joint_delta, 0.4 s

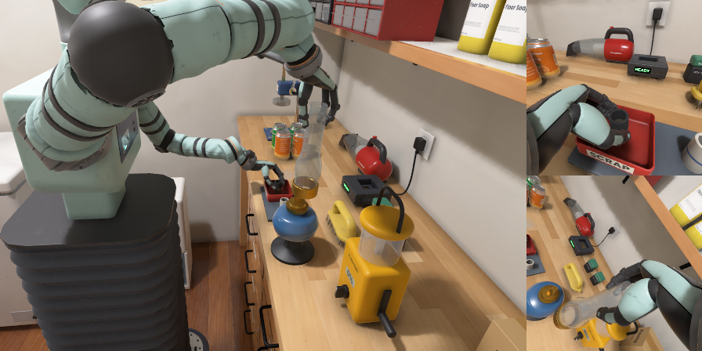R joints 123 76 -97 108 -96 69 -164, 473 -170 404, -1 1 -100, 91 41 0, 29, tips 12 18 104, 20 58 105, 4 60 105. L joints 10 34 -28 113 18 -67 121, 485 188 46, 45 -54 -71, -77 -64 0, 22, tips 13 -21 104, 17 -55 105, 4 -56 105. Torso joints 358. Base. Camera 283 -778 622, 13 87 -48, 99 -13 4

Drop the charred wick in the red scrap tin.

R500500500500500501500485t500518495i499493498m500489496 L500501501501502499500503t500501500i500498500m499498500 B500500500
